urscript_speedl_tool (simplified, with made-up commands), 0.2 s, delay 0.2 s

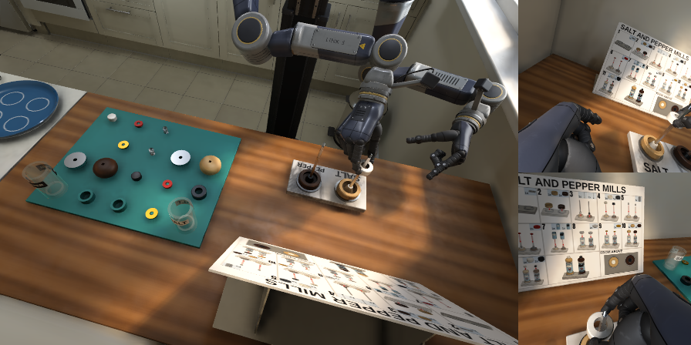R 278 475 369, 30 88 -36, -76 -1 -65, 19, tips 15 23 124, 15 70 125, 6 45 63, -11 43 56, -22 42 51. L 458 512 429, -86 50 -10, -11 0 99, 72, tips 15 12 123, 15 -106 124, 6 -44 74, -10 -40 66, -22 -39 59. Base. Camera 1463, 6 82 57, 100 -7 0

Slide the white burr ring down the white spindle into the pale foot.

right: speedl(in_tool([-0.052, 0.003, 0.100, 0.00, 0.00, 0.00]), a=5)
right: rq_move(244)
right: set_thumb([0.000, 0.000, 0.000])
right: set_index([0.000, 0.000, 0.000])
right: set_middle([0.000, 0.000, 0.000])
right: set_ring([0.000, 0.000, 0.000])
right: set_little([0.000, 0.000, 0.000])
left: speedl(in_tool([0.000, 0.000, 0.000, 0.00, 0.00, 0.00]), a=5)
left: rq_move(64)
left: set_thumb([0.000, 0.000, 0.000])
left: set_index([0.000, 0.000, 0.000])
left: set_middle([0.000, 0.000, 0.000])
left: set_ring([0.000, 0.000, 0.000])
left: set_little([0.000, 0.000, 0.000])
set_base([0.000, 0.000, 0.00])
